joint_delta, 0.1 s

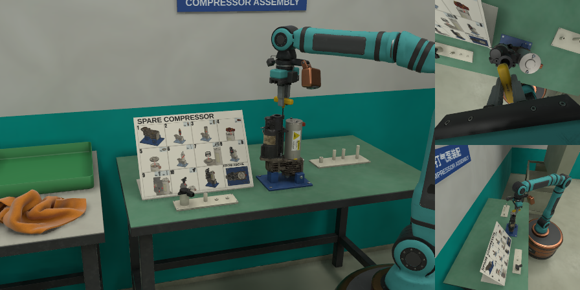R joints -30 -8 97 0 91 -168, 507 254 1066, 0 0 -100, 31 -95 0, 17. Camera -814 1163 1444, 85 -42 -32, -44 -90 0

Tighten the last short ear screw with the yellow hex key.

R499499504500497501483
